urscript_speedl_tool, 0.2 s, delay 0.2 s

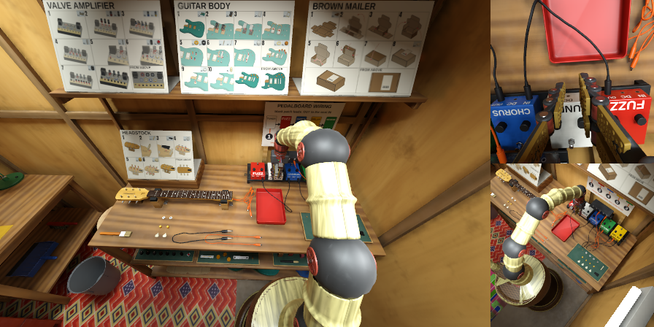R 184 757 654, 1 100 0, -100 1 6, 20. Base. Camera 900, 0 71 70, 100 0 0

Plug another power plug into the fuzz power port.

speedl(in_tool([0.038, 0.219, 0.004, 0.02, 0.02, 0.05]), a=5)
rq_move(215)
set_base([0.000, 0.000, 0.00])
